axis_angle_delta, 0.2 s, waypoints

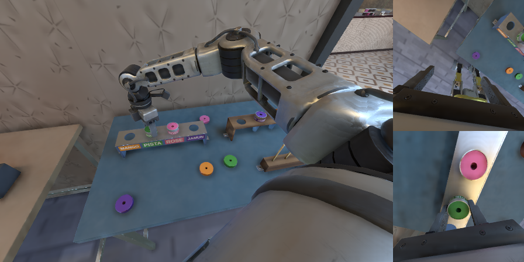R 525 -121 103, 0 0 -100, -99 -11 0, 45. L 357 188 351, 0 0 -100, 0 -100 0, 110. Base. Head -35 46. Camera 106 -46 494, 57 -40 -72, -57 -82 0

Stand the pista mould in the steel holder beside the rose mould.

right position: 0.0 0.0 -0.4; rotation: -0.80 -0.58 0.15 0.1; gripper: 7.0
left position: 0.0 0.0 0.0
base: 0.0 0.0 0.0
head: 0.6 -0.2
